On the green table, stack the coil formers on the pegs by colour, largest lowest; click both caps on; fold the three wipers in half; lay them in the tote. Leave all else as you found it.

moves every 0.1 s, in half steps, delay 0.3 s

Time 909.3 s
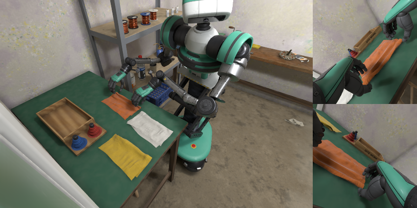C543 R429666460481596478436471429040t515519624i521574625m504574625r487575622l473577609e513648542 L469666432475596487585529544040t515481625i521426626m504426626r487425621l473424610e561634385

R494474492508496494500 L494472492505496491500
R492476488507496495500 L492476488504496493500
R489478485505498497500 L490478487502498494500
R487480484504496495500 L487480484504496495500
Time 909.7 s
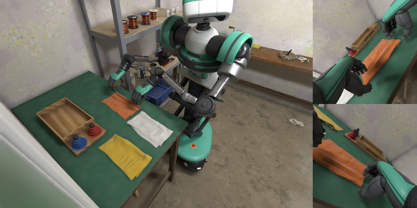C543 R430662461487598485435480427040t515519624i521574625m504574625r487575622l473577609e508647543 L469662433482598491586520546040t515481625i521426626m504426626r487425621l473424610e559633386

R488478483504496495500 L487480484504496495500
R487478484504496495500 L487480484503496497500
R489480485503496497500 L489480485501496496500
R490484487 L490484487e488486495
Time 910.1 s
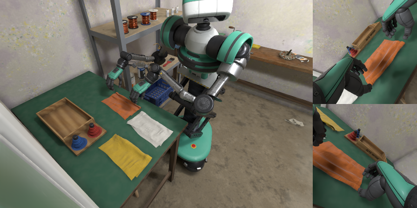C543 R428658458490599489436485424040t515519624i521574625m504574625r487575622l473577609e499646540 L467658430487599493586515549040t515481625i521426626m504426626r487425621l473424610e556631387

R495488491503498500500 L492486491501498498500
R497492495 L497492495501498498500
hold
hold
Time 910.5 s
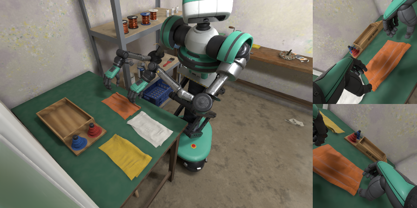C543 R426654455493599491438488422040t515519624i521574625m504574625r487575622l473577609e493644537 L465654427490599494585512551040t515481625i521426626m504426626r487425621l473424610e554629387

hold
R495506496 L495506493499500502500
R492514491497500500500 L490512487
R487524484496500502500 L483522480497498503500
R485530480496500502500 L479528478
